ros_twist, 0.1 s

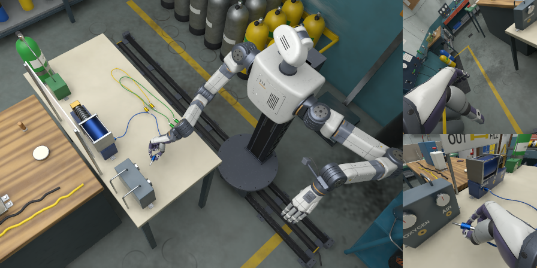R 653 -194 88, 57 31 -77, 47 -88 -1, 5, tips 17 33 124, 16 60 125, 7 45 62, -10 43 56, -22 42 51. L 401 419 318, 0 0 -100, -100 0 0, 96, tips 15 12 123, 21 -106 124, 4 -106 125, -13 -107 122, -28 -104 102. Base. Camera 968 386 1567, -35 -31 -88, -75 65 6

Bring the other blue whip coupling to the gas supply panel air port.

right_twist: {linear: {x: 0.000, y: 0.000, z: 0.000}, angular: {x: 0.00, y: 0.00, z: -0.17}}
right_gripper: {position: 0.000}
right_thumb: {thumb_x: 0.000, thumb_y: 0.000, thumb_z: 0.000}
right_index: {index_x: 0.000, index_y: 0.000, index_z: 0.000}
right_middle: {middle_x: 0.000, middle_y: 0.000, middle_z: 0.000}
right_ring: {ring_x: 0.000, ring_y: 0.000, ring_z: 0.000}
right_little: {little_x: 0.000, little_y: 0.000, little_z: 0.000}
left_twist: {linear: {x: 0.000, y: 0.000, z: 0.000}, angular: {x: 0.00, y: 0.00, z: 0.00}}
left_gripper: {position: 0.096}
left_thumb: {thumb_x: 0.000, thumb_y: 0.000, thumb_z: 0.000}
left_index: {index_x: 0.000, index_y: 0.000, index_z: 0.000}
left_middle: {middle_x: 0.000, middle_y: 0.000, middle_z: 0.000}
left_ring: {ring_x: 0.000, ring_y: 0.000, ring_z: 0.000}
left_little: {little_x: 0.000, little_y: 0.000, little_z: 0.000}
cmd_vel: {linear: {x: 0.000, y: 0.000}, angular: {z: 0.00}}
